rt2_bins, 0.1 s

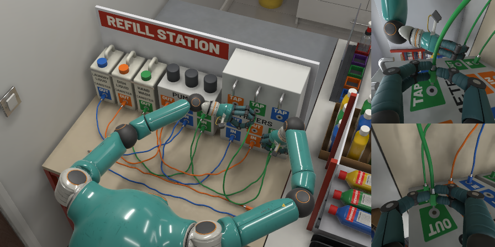R 627 -276 125, 17 31 -94, -3 95 31, 7, tips 0 -13 130, 12 10 131, -12 13 132. L 627 -192 253, 15 -96 -22, 0 22 -98, 7, tips 0 13 130, 12 -9 132, -12 -13 131. Base. Camera -496 -469 1623, 57 29 -77, 41 -91 -3

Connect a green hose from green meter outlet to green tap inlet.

0 133 128 128 127 128 129 255 128 128 128 128 128 128 128 128 128 133 128 128 128 128 127 255 128 128 128 128 128 128 128 128 128 128 128 128
